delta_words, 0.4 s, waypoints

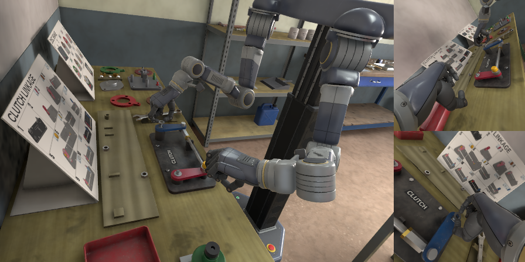R -70 454 783, -4 100 -3, -82 -5 -57, 8, tips 18 30 107, 18 62 108, 7 45 65, -10 41 57, -22 41 52. L 105 399 454, -39 88 26, 73 47 -50, 17, tips 17 -24 106, 17 -69 108, 6 -43 74, -10 -40 66, -22 -39 60. Base. Camera 527, 8 51 85, 99 -15 0

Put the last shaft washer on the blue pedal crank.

R left 2 down 10 away 2 tipright 1 close 8t500502498i501496498m500500500r500500500l500500500 L right 0 close 1t499500500i500500500m500500500r500500500l501499499 B500500500
